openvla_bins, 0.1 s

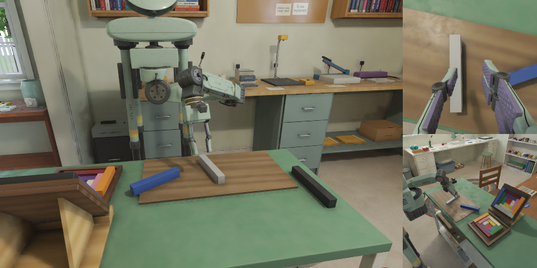R 0 49 817, 16 99 -4, -93 13 -33, 40. Camera 450, -1 -93 -37

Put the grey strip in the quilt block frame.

133 130 132 128 127 128 85
